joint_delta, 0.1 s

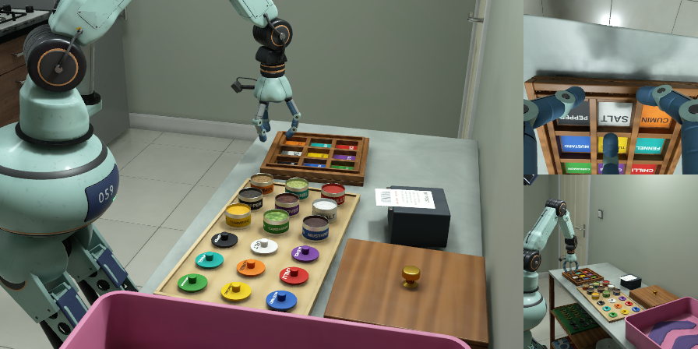R joints -38 32 105 -8 36 -23, 371 305 877, 1 1 -100, 39 92 1, 61, tips 0 -38 146, 33 19 147, -34 20 147. Torso joints 271. Base. Camera 765 -1198 1484, -25 87 -42, 96 27 0

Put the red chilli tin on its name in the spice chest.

R531481490513527367501t500499500i500500500m500500500
